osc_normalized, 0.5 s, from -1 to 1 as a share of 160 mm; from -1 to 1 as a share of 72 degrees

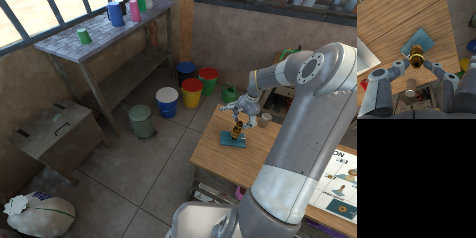R 607 -136 1020, 0 0 -100, 79 61 0, 34, tips 0 -30 176, 30 125 157, 0 28 178, -30 124 157. Base. Head 4 50. Camera 16 162 1724, 64 4 -77, 7 -100 0

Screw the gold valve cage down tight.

[0.000, 0.002, 0.000, 0.000, 0.002, 0.777, 0.55, 0.000, 0.000, 0.000, 0.000, 0.000, 0.000, 0.000, 0.000, 0.000, 0.000, 0.000, 0.000, 0.000, 0.000, 0.000, 0.000, 0.000]
